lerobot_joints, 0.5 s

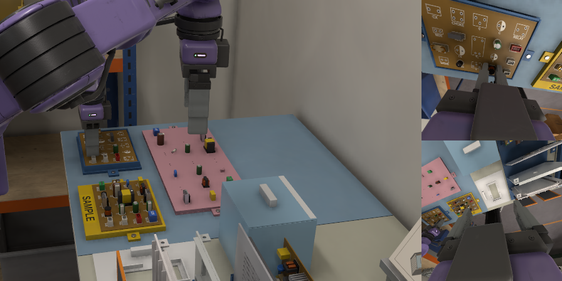R joints 154 54 49 114 90 112 -153, 413 -240 1115, 0 0 -100, -28 -96 0, 94. L joints 148 0 3 138 -9 -12 13, 334 231 835, 0 0 -100, -9 -100 0, 18. Torso joints 722. Base. Camera 106 -1045 1484, 35 83 -44, 93 -36 4
{"right_j1.pos": 154.3, "right_j2.pos": 54.4, "right_j3.pos": 48.8, "right_j4.pos": 114.3, "right_j5.pos": 89.6, "right_j6.pos": 111.8, "right_j7.pos": -153.0, "right_grip.pos": 100, "left_j1.pos": 148.1, "left_j2.pos": 0.4, "left_j3.pos": 3.3, "left_j4.pos": 138.1, "left_j5.pos": -9.3, "left_j6.pos": -12.2, "left_j7.pos": 12.7, "left_grip.pos": 19, "t1.pos": 721.6, "forward.pos": 0.0, "left.pos": 0.0, "turn_left.pos": 0.0}

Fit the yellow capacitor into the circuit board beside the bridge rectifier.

{"right_j1.pos": 154.4, "right_j2.pos": 54.4, "right_j3.pos": 48.8, "right_j4.pos": 114.3, "right_j5.pos": 89.6, "right_j6.pos": 111.8, "right_j7.pos": -153.0, "right_grip.pos": 100, "left_j1.pos": 153.4, "left_j2.pos": 0.5, "left_j3.pos": 4.8, "left_j4.pos": 138.5, "left_j5.pos": -6.0, "left_j6.pos": -17.9, "left_j7.pos": 15.7, "left_grip.pos": 19, "t1.pos": 721.7, "forward.pos": 0.1, "left.pos": 0.0, "turn_left.pos": 0.0}
